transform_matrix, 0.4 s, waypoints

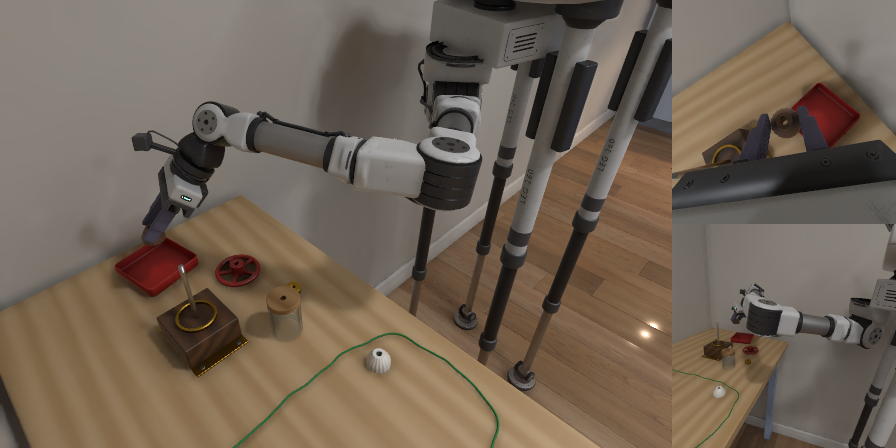R 876 -17 1013, 66 -8 -75, -13 -99 -1, 36. Base. Camera 876 679 1502, -36 -69 -62, -88 47 -2
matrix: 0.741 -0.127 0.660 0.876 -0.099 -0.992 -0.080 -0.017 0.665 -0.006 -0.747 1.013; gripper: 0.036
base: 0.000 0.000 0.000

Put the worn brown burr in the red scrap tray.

matrix: 0.727 -0.228 0.648 0.886 -0.171 -0.974 -0.150 -0.082 0.665 -0.002 -0.747 0.962; gripper: 0.027
base: -0.001 0.000 0.000
